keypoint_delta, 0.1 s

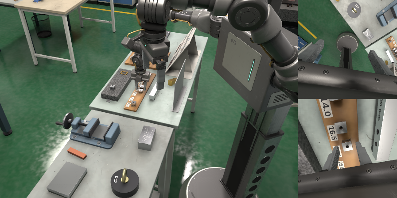R -44 1017 1363, 0 100 0, 98 0 -22, 41. L 16 472 702, 0 100 0, -35 0 94, 110. Base. Camera 1914, 0 63 78, 100 -1 0

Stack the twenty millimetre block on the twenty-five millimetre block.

R500517500 L500500500 B500500500
